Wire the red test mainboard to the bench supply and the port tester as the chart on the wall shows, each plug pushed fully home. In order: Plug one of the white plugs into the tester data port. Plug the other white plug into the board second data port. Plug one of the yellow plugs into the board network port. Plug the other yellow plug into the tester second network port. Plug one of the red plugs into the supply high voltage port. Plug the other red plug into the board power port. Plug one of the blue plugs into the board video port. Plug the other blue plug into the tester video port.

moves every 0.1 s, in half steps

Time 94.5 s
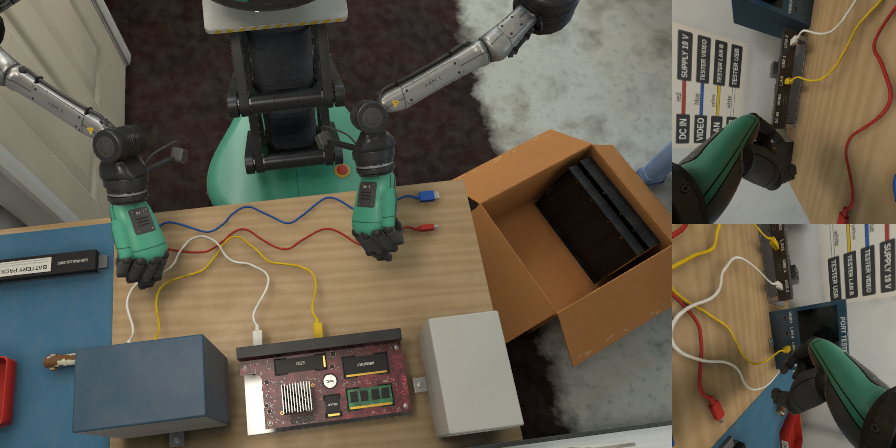C568 R421730321456581460561494421014t515526624i515567625m507544574r490540566l479539560e358680407 L526730335552581471541507591014t514473624i515433625m506457574r490460566l478461560e583672414

R493508530500538500500 L535512535502462498500
R491508530500538500500 L535510535502462500500
R493512532500538502500 L537512535502462500500
R493514530500538502500 L537516535502462498500
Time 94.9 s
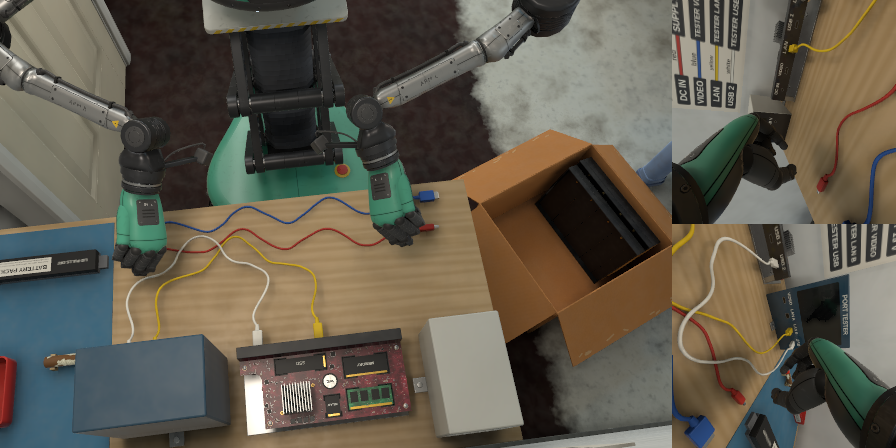C568 R419732328447581473537494407014t515526624i515567625m507544574r490540566l479539560e360682404 L534733343557581487514506599014t514473624i515433625m506457574r490460566l478461560e583674414

R495520528502534502500 L533522531500464498500
R494526522502530500500 L527526527500468500500e494510494
R496524516500524500500 L520524518502476500500
R498518512500516502500 L514518512502484498500
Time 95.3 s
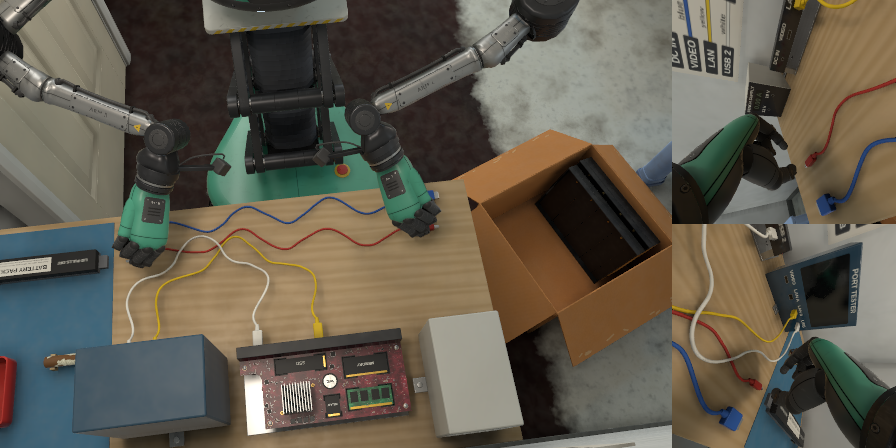C568 R418737333443581486516494401014t515526624i515567625m507544574r490540566l479539560e364685400 L540738349559581500491506599014t514473624i515433625m506457574r490460566l478461560e582676414

R498508506500508502500
L502504502500498500500
hold
hold
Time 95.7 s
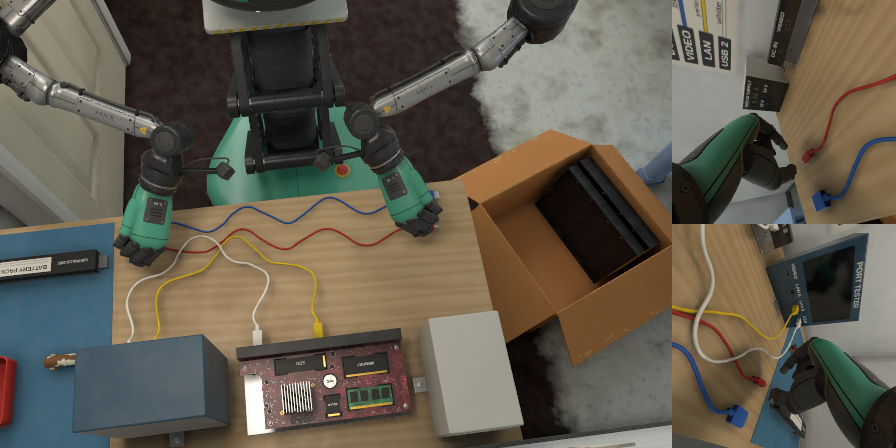C568 R417738334442581488512494401014t515526624i515567625m507544574r490540566l479539560e365686399 L541739350559581502488506599014t514473624i515433625m506457574r490460566l478461560e582677413

hold
R498508502500494500500 L502514502500502500500
R496514502500488500500 L502530502500506500500
R496520504502482500500 L500540502
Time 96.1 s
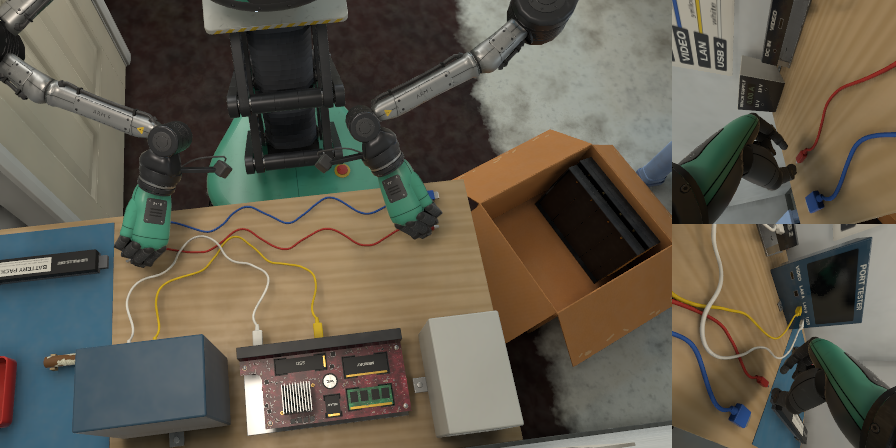C568 R417740334443580485518494402014t515526624i515567625m507544574r490540566l479539560e364686401 L541743350559581501490506599014t514473624i515433625m506457574r490460566l478461560e582678414

R496522504500480500500 L498538500500504500500
R494528504500482500500 L500532500
R496532502500486500500 L500522500
R498530502 L500512502
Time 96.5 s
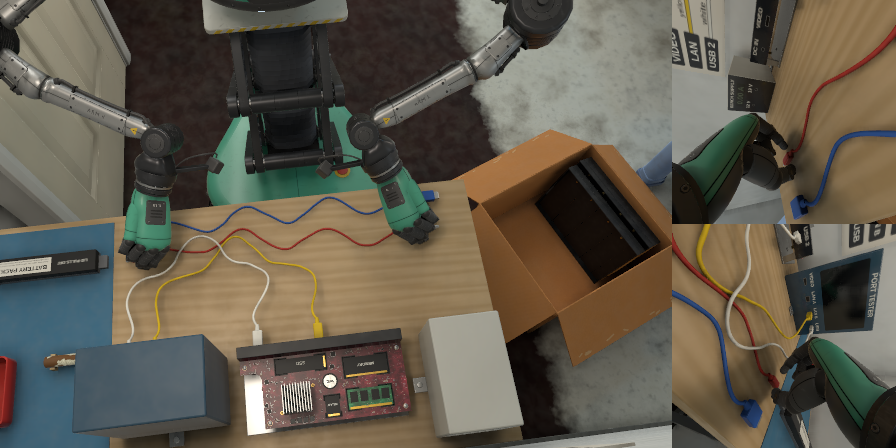C568 R416746335444580478529495405014t515526624i515567625m507544574r490540566l479539560e361687405 L541749350559581501491506599013t513473624i515433625m506457574r490460566l478461560e581681413

R500524500 Lt502500500
R500514500
R500506500 Lt504501501
Rt503501500
Lt504501501
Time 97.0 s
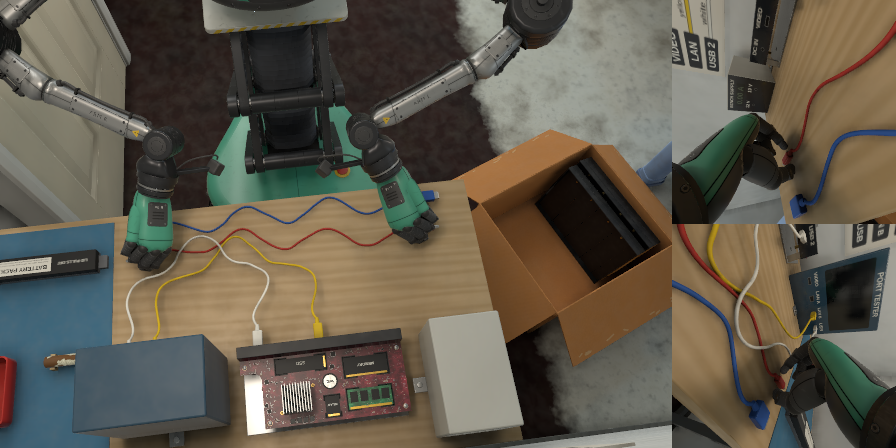C568 R416748335445580478529495405013t513527624i515567625m507544574r490540566l479539560e361688405 L541749350559581501491506599013t513472624i515433625m506457574r490460566l478461560e581681413

Rt504500500 Lt505502501
hold
Rt504502500i500498500 Lt504498500i500503500
R498502498t503504500i500496500 L502502500t503495500i501505500
R496500496 L502500500t502495500
R496502496t502504500i500496500 L502502498t502495500i501505500
R498504498t502504500i501496500 Lt502495500i500505500
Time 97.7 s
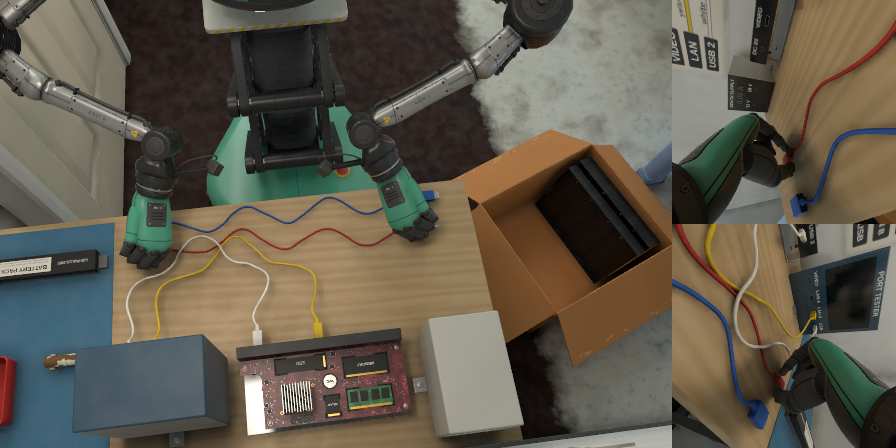C568 R416748334445580478529495405009t513529624i515563625m507544574r490540566l479539560e361687405 L541749350559581501491505599007t513469624i516438625m506457574r490460566l478461560e581681413

R498506500i501496500 L500504498t502495500i500505500
R498506498t502504500i500496500 Lt502494500i500505500
Rt502505500i500496500 L502504498t503493500i501505500
Ri500495500 L502504498t503497500i500501500
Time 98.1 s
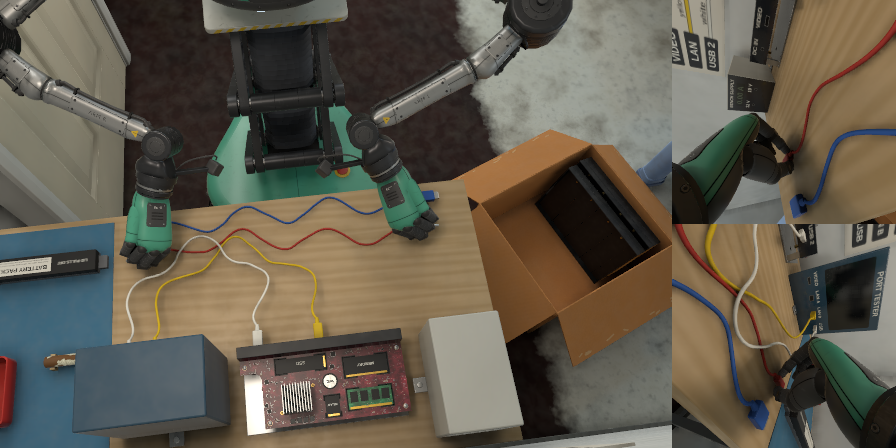C568 R416748334445580478529494405006t513531624i516559626m507544575r490540566l479539560e361688405 L541749350559581501491506599002t512467625i516442626m506457574r490460566l478461560e581682413

Rt502505500i500495500 Lt504487496i502511496m500500499r500499499l501500499
R498508500t502505500i501494500 Lt505477491i504520491m500500497r500500497l501500497
Rt502505499i501494498l500500499e500494498 Lt506470486i505527486
Rt503516495i503484494m500500497r500501498l500500498 Lt505472487m500500497r500500497
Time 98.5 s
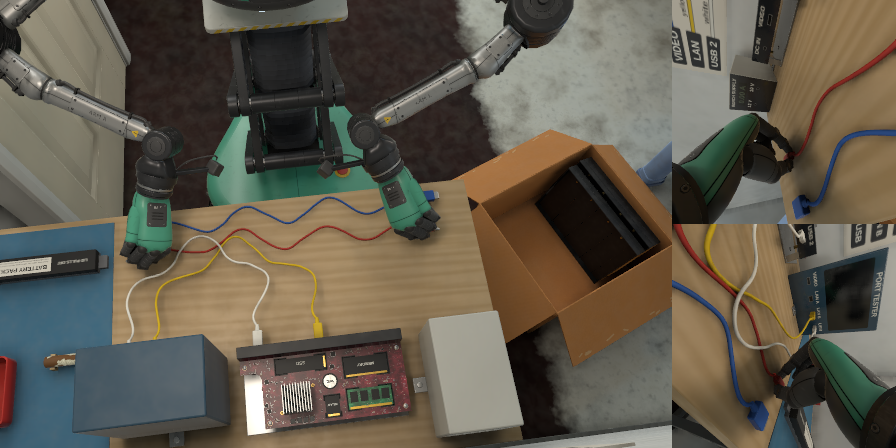C568 R416748334445580478530494405002t513533625i516557627m507544575r490540566l479539560e361687405 L542748350559580500491507599000t512463624i521444626m506457572r490460564l479461557e581681414

Rt505525489i505474487r500500497l501500497 Lt507473488i500527486m500500497r500500497l500500498
Rt505527488i506471485m500500497 Lt511474489m500500497l500500498
R498502502t505527488i506470485m500500497r500500497l501501497 L502500502i504526487m500500497r500500497l500500498
R498488502m500500497r500500497 L502484502m500500497r500500497l501499498e504486500
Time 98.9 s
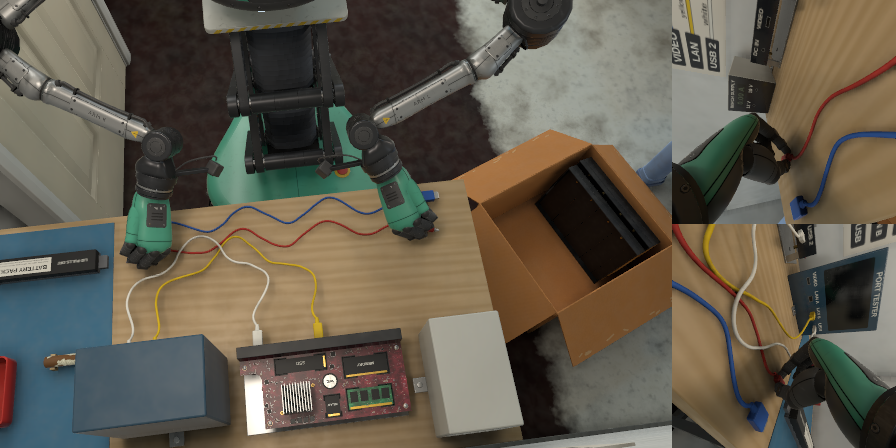C568 R416748334445580477530493405000t514536624i516557626m507544571r490540563l480539557e361687405 L541749350559581500492506599000t508463623i517444625m506457569r491460561l479460555e581681413

R504470500502498500500m500500497l500500497 L502464498500504500500
R518452496500492500500t504521492i505476489m500500497r500500497l500500498 L502448492500512500500t512478492i504521491m500500497r500499497l500499498
R538446493500484500500t503513496i503484494m500500497l500500498 L504446486500520500500t511486496i502513496m500500497l500500498
R564448487500476500500t503512496i503485494m500500497r500501497l500501498 L506450480500530500500t511487496i502512496r499499498
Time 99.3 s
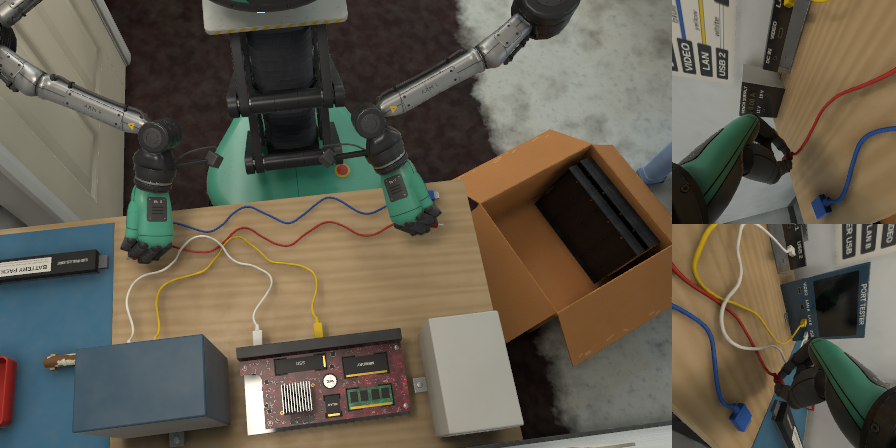C568 R420740333446580475535494407000t513535624i516556626m507544567r490540559l479539554e361685404 L541740348559581495500506600000t513464624i516443626m506456565r491459558l479459553e584677416

R582452482500468500500m500500497l500501498 L509456476502536500500t507486496m500499498r499499499l500499498
R588452480502464498500m500500497e527486467 L511458472500538500500t503484494i503516493
R588454482502464498500i501486495r499501498l500501499e529484467 L511460472500540500500t501481493i504519492m500499499r500498499
R586458482500464500500t503516495i502484494m500501498l500501499e531488467 L511464474500540500500t500478491i504522490
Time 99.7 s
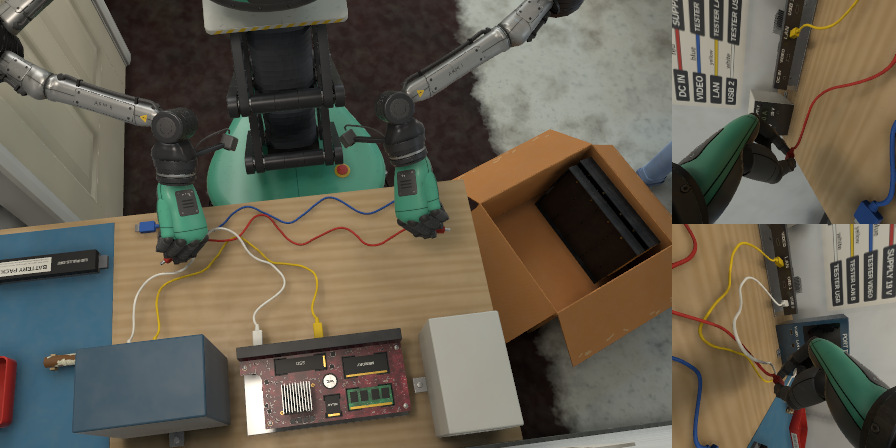C568 R438730329454581463557495418001t514534624i517556626m507544564r490541557l479540552e367682397 L543731342556580480527505596000t517465625i517443626m507455563r490458556l478458551e590672424

R584466482500464500500t503520493i503481492e533492469 L511470476500538500500t501475490i504525489
R584476482500464498500t504522492i504478490r500502499l500501499e531494471 L511480476500538500500t503473488i501527486
R582484482500464498500t504524491i502475488 L511486476500540502500t507472488i504528486
R578492484500464498500t507525490i499473486 L511494476500540502500t507472488
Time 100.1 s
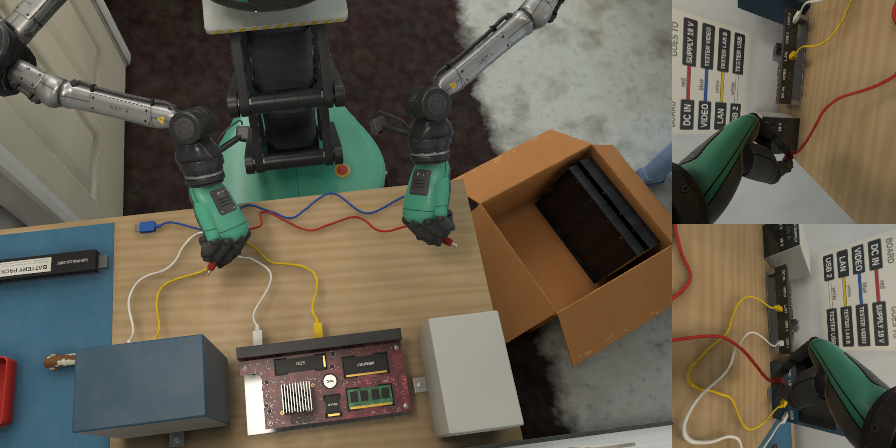C568 R456724325465581453576495435000t510536623i518555626m507545563r490543556l478542551e374681390 L545726336548581465553505585000t513464624i517443626m507455563r490457556l478458551e594670432

R576494484500462498500t510527489 L511498476500538500500e510490522
R576500484500462500500t511528488 L510502478500538500500
R576502484498464498500 L510500478500540500500
R576502484500464498500 L512502478502540500500
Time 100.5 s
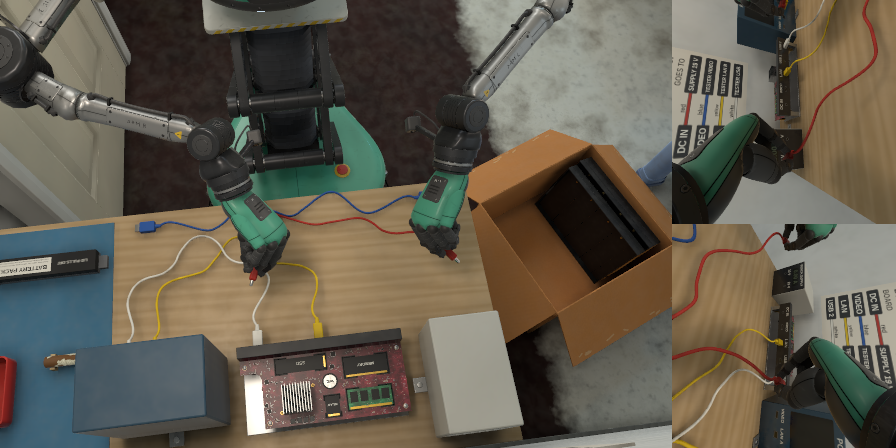C568 R473723321479581445591495458000t510536624i517555626m507545563r490543556l478542551e382681385 L546726331536580453575505566000t513464624i516444625m507455563r490457556l478458551e596668436

R576500482500464498500e541492477 L511500476502540500500
R576500482500464498500 L511500476500540502500
R576502482500464500500 L511500476500540502500
R576502482500462500500 L513500474500538500500
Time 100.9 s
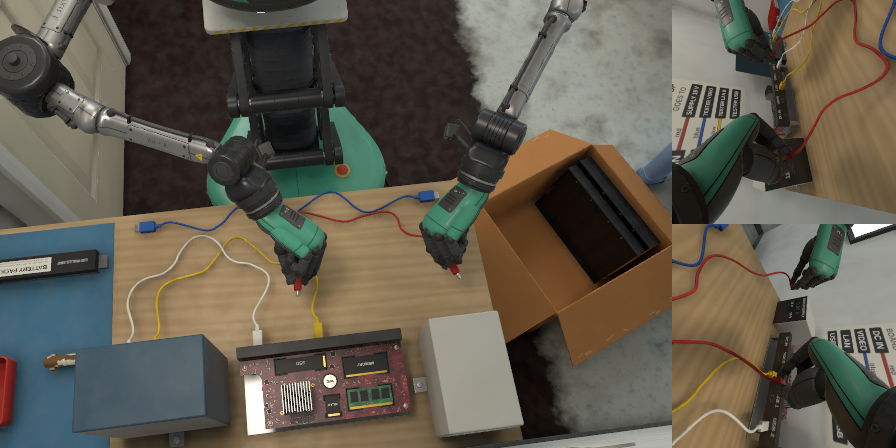C568 R488723317492581442598495480000t511536624i517555626m507545563r490543556l478542551e392680380 L548726326523581446589505546000t513464624i516444625m507455563r490457556l478458551e595667434

R576504480500464498500t511528488 L511502474500538500500
R574504480500468498500 L509504474500536500500
R566506481500474498500 L509504476500532500500
R550504487500480498500 L504504480500524500500
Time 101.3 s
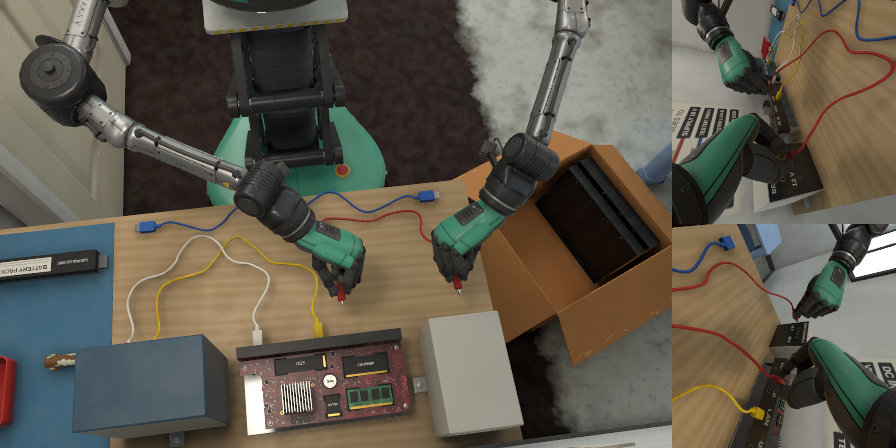C568 R507724313508581442600495506000t513535624i517555626m507545563r490543556l478542551e405680376 L550727319507581442598505519000t513464624i516444625m507455563r490457556l478458551e593672429

R530504493500488500500e532500497 L502502488500516500500
R514502496500494500500e516496498 L500500496t505477491i504522490
Rt507527488i505474487 Lt505486495i503514494m500500499
Rt505519493i503482492 Lt504487496i502513495
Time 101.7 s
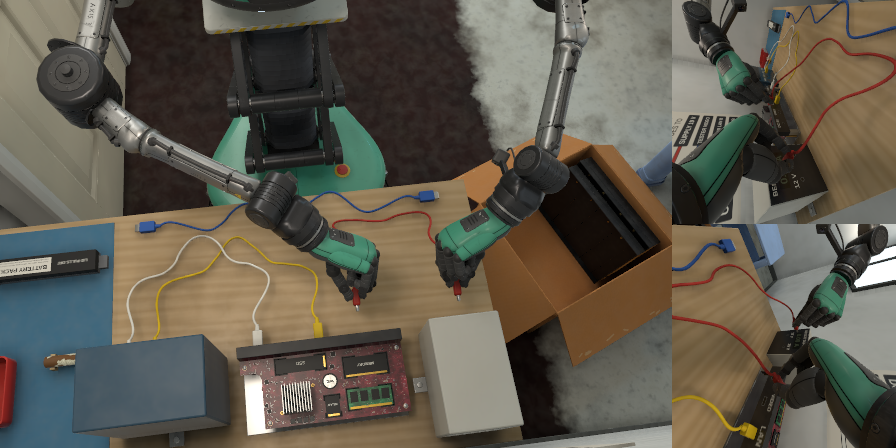C568 R511725312511581442599495512000t516535624i516555626m507545563r490543556l478542551e409680376 L550727318503581441599505512000t513464624i517444626m507455563r490457556l478458551e591673426

Rt504514495i502487495 Li501514495
Rt502514496
Ri499485494
Ri501486495
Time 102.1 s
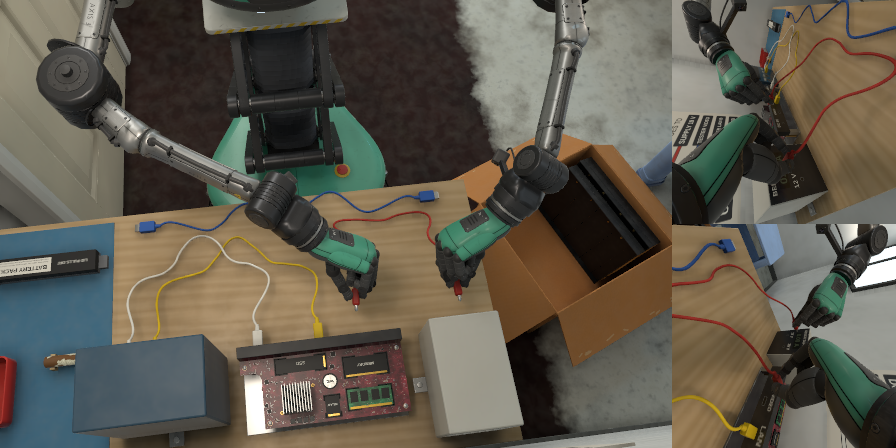C568 R511725312511581442599495512001t517534625i517556626m507545563r490543556l478542551e409680376 L550727318503581441599505512001t514465625i516443626m507455562r490457556l478458551e591673426

hold
L500500500
R506508498 L494508498
R518520496t501514495 L484520494500498500500
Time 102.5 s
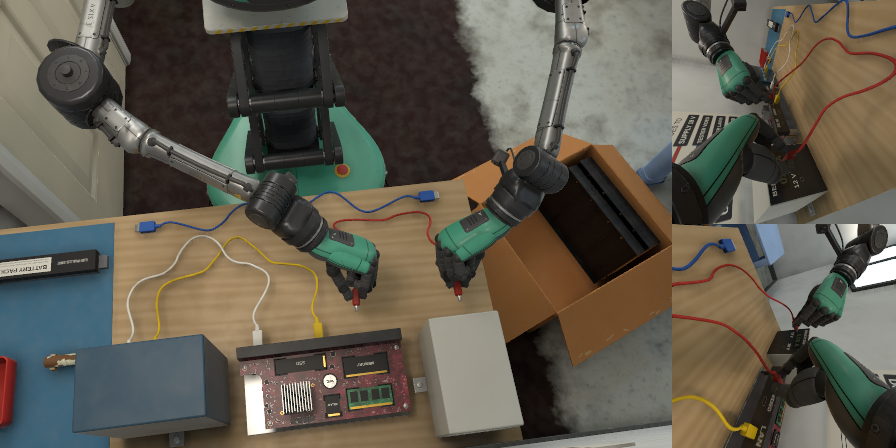C568 R511725312511581442599495512001t517535625i517556626m507545563r490543556l478542551e410680376 L550727318503581441599505512001t514465625i516444626m507455562r490457556l478458551e591674426

R528530495 L478530490
R530534493 L474534487500496500500
R530534491498502500500 L474532485e486506480
R526530489 L478528486498496500500e486504480
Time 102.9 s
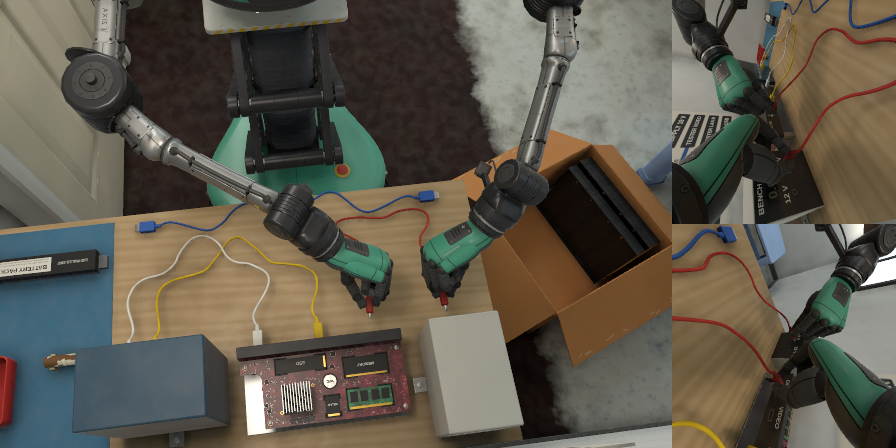C568 R517732310511581442599495511001t517535624i517556626m507545563r490543556l478542551e417683376 L545734315504581442599505514001t514465625i516444626m507455562r490457556l478458551e589676422

R518522486t500515495i502483494 L486520484
R510512486t500514495i502485494 L494512484
R504504488 L498504488
hold
